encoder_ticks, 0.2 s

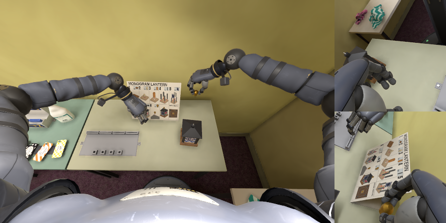R joints 79 43 -90 88 105 -52 -38, 563 -126 277, 0 1 -100, 27 96 0, 15, tips 15 28 125, 24 58 126, 6 60 125, -10 43 56, -22 42 51. L joints 74 44 -100 87 119 -65 -94, 452 165 176, 0 0 -100, 56 83 0, 39, tips 15 -20 124, 24 -74 126, 6 -74 125, -10 -40 66, -21 -39 59. Torso joints 787. Base. Camera 120 2 758, 55 2 -84, 4 -100 0
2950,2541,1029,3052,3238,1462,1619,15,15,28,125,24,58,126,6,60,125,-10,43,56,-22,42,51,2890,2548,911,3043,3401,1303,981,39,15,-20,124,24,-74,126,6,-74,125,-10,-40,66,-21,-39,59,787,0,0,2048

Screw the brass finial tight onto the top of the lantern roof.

2932,2529,1054,3027,3288,1402,1487,0,16,41,122,23,51,123,6,55,123,-10,43,56,-21,42,51,2890,2548,911,3044,3401,1304,981,39,15,-20,124,24,-74,126,6,-74,125,-10,-40,66,-21,-39,59,787,0,0,2048
